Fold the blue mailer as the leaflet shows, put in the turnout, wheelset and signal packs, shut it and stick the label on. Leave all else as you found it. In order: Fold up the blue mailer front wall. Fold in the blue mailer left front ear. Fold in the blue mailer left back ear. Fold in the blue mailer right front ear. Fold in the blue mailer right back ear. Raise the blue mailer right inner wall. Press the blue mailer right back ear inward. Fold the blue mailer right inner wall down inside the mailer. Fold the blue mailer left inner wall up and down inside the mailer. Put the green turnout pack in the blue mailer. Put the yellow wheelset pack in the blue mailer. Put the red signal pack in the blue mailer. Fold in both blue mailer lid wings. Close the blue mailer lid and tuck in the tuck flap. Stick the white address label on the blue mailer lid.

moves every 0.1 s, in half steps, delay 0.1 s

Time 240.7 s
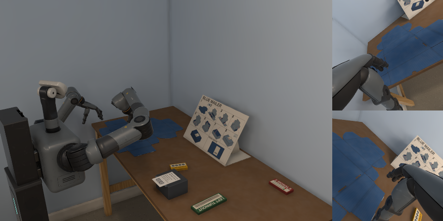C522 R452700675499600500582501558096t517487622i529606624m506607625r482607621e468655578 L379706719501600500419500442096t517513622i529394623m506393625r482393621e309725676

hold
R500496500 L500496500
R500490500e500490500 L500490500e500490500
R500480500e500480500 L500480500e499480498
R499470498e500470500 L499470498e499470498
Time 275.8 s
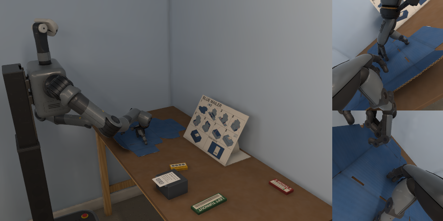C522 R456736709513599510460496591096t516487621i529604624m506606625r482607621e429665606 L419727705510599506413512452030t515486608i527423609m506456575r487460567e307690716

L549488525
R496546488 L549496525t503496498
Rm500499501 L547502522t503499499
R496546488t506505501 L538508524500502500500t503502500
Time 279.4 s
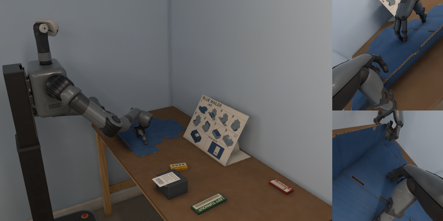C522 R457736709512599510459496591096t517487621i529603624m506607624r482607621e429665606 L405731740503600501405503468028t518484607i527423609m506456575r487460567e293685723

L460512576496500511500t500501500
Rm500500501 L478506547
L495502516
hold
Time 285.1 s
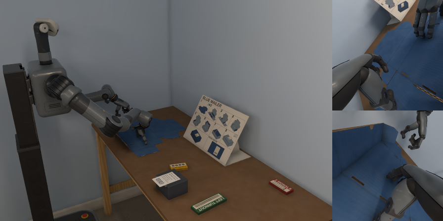C522 R456736709512599510459496591096t517487621i529603624m506607624r482607621e429665606 L424721767502600507400502494028t517484608i527423609m506456575r487460567e314685742

L542518546508534491500
L544520544507534490500
L545534539507534490500
L546550530506534491500
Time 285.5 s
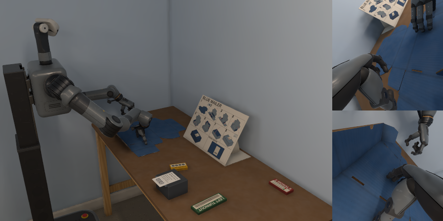C522 R456736709512599510459496591096t517487621i529603624m506607625r482607621e429665606 L433725776511599512403509521028t517484608i527423609m506456575r487460567e319680753

L547558525506534491500
L544558522506532491500
L529546515505520494500
L512534506
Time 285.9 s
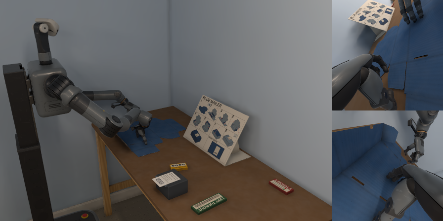C522 R456736709512599510459496591096t517487621i529603624m506607625r482607621e429665606 L442736781521597513411513543028t517484608i527423609m506456575r487460567e330676759

L503520500500502500500
Rm500500499
hold
hold
hold
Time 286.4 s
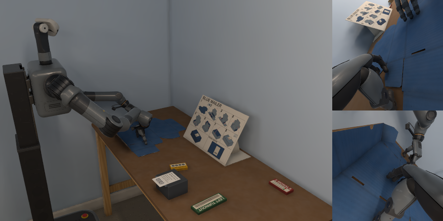C522 R456736709512599510459496591096t517487621i529603624m506607624r482607621e429665606 L443739782522597513412514545028t517484608i527423609m506456575r487460567e332675759

hold
Rm500500501 L504506502
L504512502
L504514502
L504504502t500501500
hold
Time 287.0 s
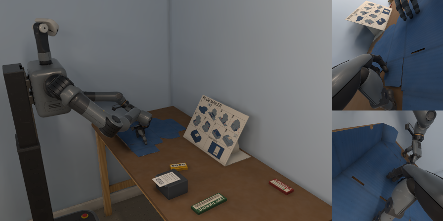C522 R456736709512599510459496591096t517487621i529603624m506607625r482607621e429665606 L443740782522597513412514545028t517484607i527423609m506456575r487460567e333675758

L504504502
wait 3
Rm500500499
L503504500
L505504496
L508506494
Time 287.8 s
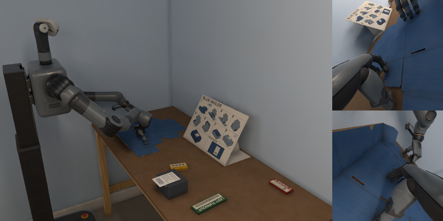C522 R456736709512599510459496591096t517487621i529603624m506607624r482607621e429665606 L443740781521597513412514545029t517485608i527423609m506456575r487460567e332676758

L510506493
Rm500500501 L510506490
L510504490
L510504490t501500501
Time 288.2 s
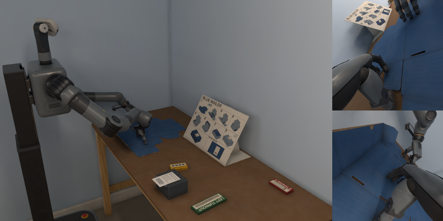C522 R456736709512599510459496591096t517487621i529603624m506607624r482607621e429665606 L444740780521597513412514545029t517485608i527423609m506456575r487460567e333676758

L504504502
Lt502499500
L504506505t503499500
Lt502499500
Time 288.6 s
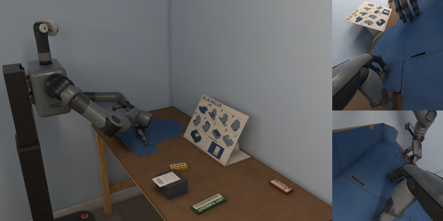C522 R456736709512599510459496591096t517487621i529603624m506607625r482607621e429665606 L444739779521597513412514545029t517485608i527423609m506456575r487460567e333676758

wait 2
L504506499
L506504498
L505492496t501499500
L506478495t502499499
L510464490
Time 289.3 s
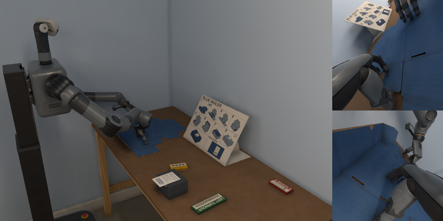C522 R456736709512599510459496591096t517487621i529603624m506607625r482607621e429665606 L444739779521597513412513545029t517485609i527423609m506456575r487460567e332676758

L515456483
L523454470
L528454458
L534464446
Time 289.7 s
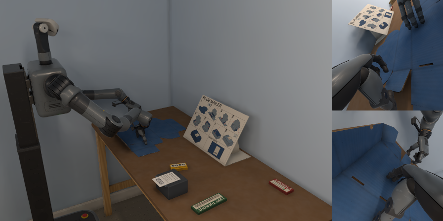C522 R456736709512599510459496591096t517487621i529603624m506607625r482607621e429665606 L445729777521597513412513545029t517485608i527423609m506456575r487460567e331675759

L538478438t503498499
L540504434
L540526437
R494542489 L534544446
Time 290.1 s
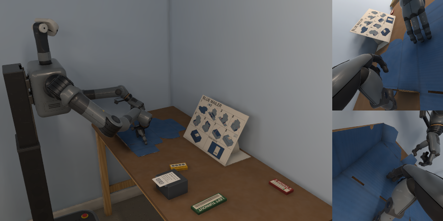C522 R456736709513599510459496591096t517487621i529603624m506607625r482607621e429665606 L451721765522597513412514545026t518482607i527423609m506456575r487460567e335676757

Rt506504502 L528554458t500504501
R496542488t506504502 L528548464t499503501
Rt506505501 L523544470
Rt506505501 L512530483t499502501
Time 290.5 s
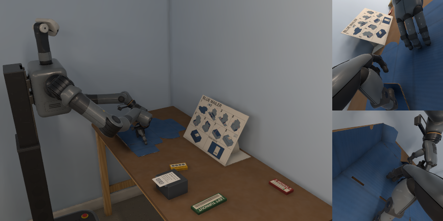C522 R456736710512599510459496591096t517486621i529602624m506607625r482607621e429665606 L457730754521597513412514545028t519483607i527423609m506456575r487460567e340680751

R496542488
Rt506505502 Lt499501500
R496542488 L504504502
hold
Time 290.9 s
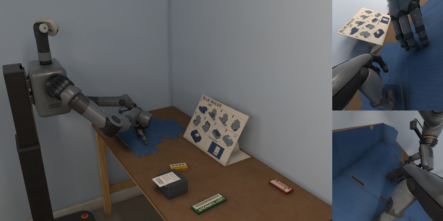C522 R456736709512599510459496591096t517487621i529603624m506607625r482607621e429665606 L458733752522597513412514545029t518485608i527423609m506456575r487460567e341680749

hold
Rt506505501
hold
Rt505505501 Lt500499500
Le503506488
L507504502e506516468
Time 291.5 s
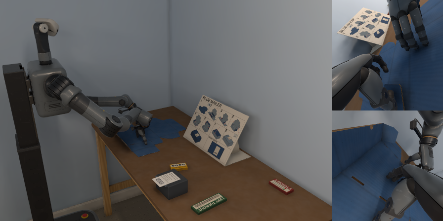C522 R456736709512599510459496591096t517487621i529603624m506607625r482607621e429665606 L458733752522597513412514545029t517485608i527423609m506456575r487460567e341680749

L506504501e510522450
Le511522441
L503506500e515518441
Le518516441
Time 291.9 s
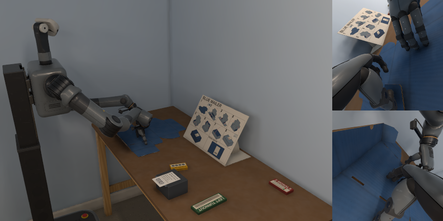C522 R456736709512599510459496591096t517487621i529603624m506607625r482607621e429665606 L459733752522597512412514545028t517484608i527423609m506456575r487460567e343684740

Le514510456
hold
hold
hold
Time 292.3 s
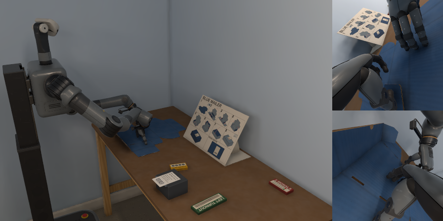C522 R456736709512599510459496591096t517487621i529603624m506607625r482607621e429665606 L458733752522597513412514545028t517484608i527423609m506456575r487460567e345686731

Lt500501500
L502498509
L490478530e482494536
L480464553e475490552
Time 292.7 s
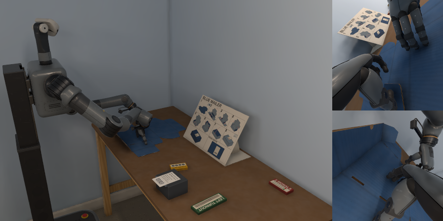C522 R456736709512599510459496591096t517487621i529603624m506607625r482607621e429665606 L458732753522597513412514545029t517485608i527423609m506456575r487460567e345686731

L471468567
R493534488 L470472566
R489510489 L474458545
R484484489 L476442518500504503500t500499500
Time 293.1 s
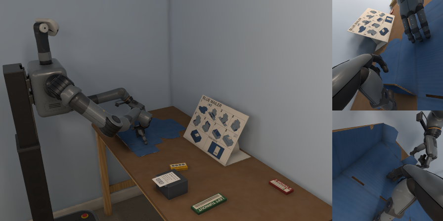C522 R456736709512599510459496591096t517488621i529603624m506607625r482607621e429665606 L451724766522597513412514545029t517485608i527423609m506456575r487460567e340684741

R486460491t503503501 L461446489499516506500
R488444491499504498500t497498500i500501500 L444456470500526507500
R486448478498520501500t496496500i501511498 L436466466502530509500
R485458464498532504500t496496500i501513497 L436468466500532510500
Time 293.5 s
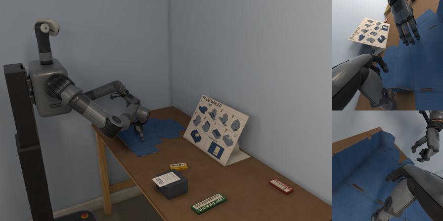C522 R453727707512599507462498592094t520490622i528594627m506607625r482607621e429663601 L442713763520597511418510556028t517484608i527423609m506456575r487460567e334684745

R486464455498538504500 L438468465500532510500
R486466453498538504500t499500500i500504499 L447470467500528510500e479496511
R485464454498538504500i500503499 L470484480499518506500
R486466458498538504500
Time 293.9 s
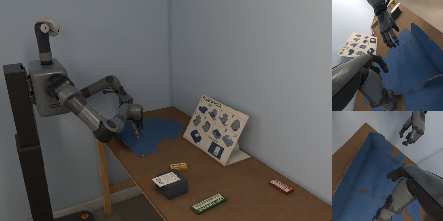C522 R450719697510599503489498599096t517487622i529604624m506607625r482607621e425663588 L430706756516598508431505572028t517484608i527423609m506456575r487460567e327683748

R485470461496538505500
R483478465499538506500
R480490470501538504500 L500502500
R476502475502538506500
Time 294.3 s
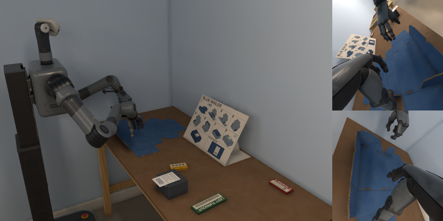C522 R447713688506600500518499598096t517487622i529606623m506607625r482607621e418665579 L430707756515599507432505573028t517484608i527423609m506456575r487460567e327683749

R475504481502538506500
R477504483501538504500
R478504481501538504500
R481506482501534504500
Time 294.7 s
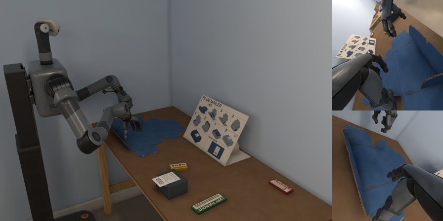C522 R442713684502600500545499589096t517487622i529606623m506607625r482607621e408670576 L429707756515599507432505573028t517484608i527423609m506456575r487460567e326683749

R487502490
R495502496500506500500
R500502500
hold
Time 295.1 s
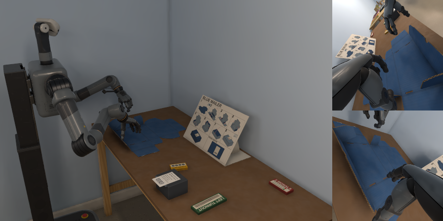C522 R440714682501600500556500583096t517487622i529606623m506607625r482607621e402673575 L429707756515599507432505573028t517484608i527423609m506456575r487460567e326683749

hold
hold
L497498500
L496496498
hold
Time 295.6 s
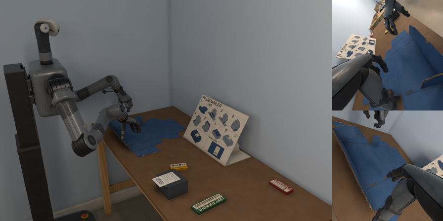C522 R440714682500600500556500583096t517487622i529606623m506607625r482607621e402674575 L429706756515599507432505573028t517484608i527423609m506456575r487460567e326683749

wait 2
Rm500499500
Rm500487500r501494501
Rm500459490r503467498
Ri500499500m500443467r505439475
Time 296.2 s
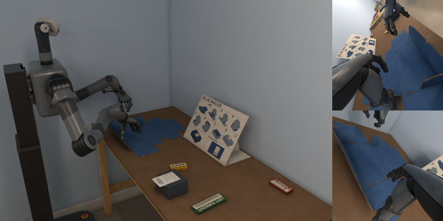C522 R440714682500600500556500583096t517487622i529606623m506604625r482606621e402674575 L429706756515599507432505573028t517484608i527423609m506456575r487460567e326683749

Rm500453453r504444454
Rm500477462r502469451
Rr500491472
Rm500499494
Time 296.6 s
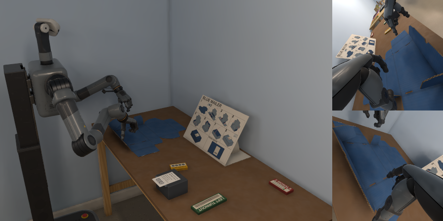C522 R440714682501600500556500583071t517487622i529605624m506545581r487541580e402674575 L429706756515599507432505573028t517484608i527423609m506456575r487460567e326683749

Rr500500495
Lt500501501i500500501m500500501
Rm500500499 Lt500504506i500494508m500500510r500501504
Lt500513513i501483514m500488532r501501521
